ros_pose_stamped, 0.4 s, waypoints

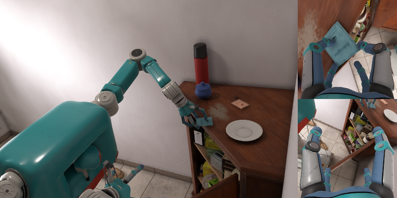R 369 -61 504, -12 81 -57, 91 -13 -38, 126, tips 0 -73 123, 72 0 123, 0 72 123, -72 0 123. L 403 470 388, 44 18 -88, 38 -93 0, 65, tips 0 38 123, 43 0 123, 0 -40 123, -32 0 122. Camera 792 -509 1153, -47 73 -50, 87 46 -16
right_pose: {position: {x: 0.3686, y: -0.0608, z: 0.5036}, orientation: {x: -0.723, y: -0.513, z: -0.210, w: 0.413}}
right_gripper: {position: 0.1261}
right_thumb: {thumb_x: 0.0000, thumb_y: -0.0725, thumb_z: 0.1232}
right_index: {index_x: 0.0724, index_y: 0.0000, index_z: 0.1233}
right_middle: {middle_x: 0.0000, middle_y: 0.0724, middle_z: 0.1233}
right_ring: {ring_x: -0.0724, ring_y: 0.0000, ring_z: 0.1233}
left_pose: {position: {x: 0.4033, y: 0.4699, z: 0.3880}, orientation: {x: -0.951, y: -0.186, z: -0.241, w: 0.047}}
left_gripper: {position: 0.0648}
left_thumb: {thumb_x: 0.0000, thumb_y: 0.0379, thumb_z: 0.1230}
left_index: {index_x: 0.0433, index_y: 0.0000, index_z: 0.1235}
left_middle: {middle_x: 0.0000, middle_y: -0.0404, middle_z: 0.1233}
left_ring: {ring_x: -0.0316, ring_y: 0.0000, ring_z: 0.1224}

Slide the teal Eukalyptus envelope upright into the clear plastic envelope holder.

right_pose: {position: {x: 0.3683, y: -0.0610, z: 0.5045}, orientation: {x: -0.723, y: -0.513, z: -0.210, w: 0.412}}
left_pose: {position: {x: 0.4026, y: 0.4671, z: 0.4020}, orientation: {x: -0.953, y: -0.179, z: -0.241, w: 0.049}}
left_gripper: {position: 0.0502}
left_thumb: {thumb_x: 0.0000, thumb_y: 0.0331, thumb_z: 0.1221}
left_index: {index_x: 0.0629, index_y: 0.0000, index_z: 0.1215}
left_middle: {middle_x: 0.0000, middle_y: -0.0327, middle_z: 0.1223}
left_ring: {ring_x: -0.0315, ring_y: 0.0000, ring_z: 0.1224}
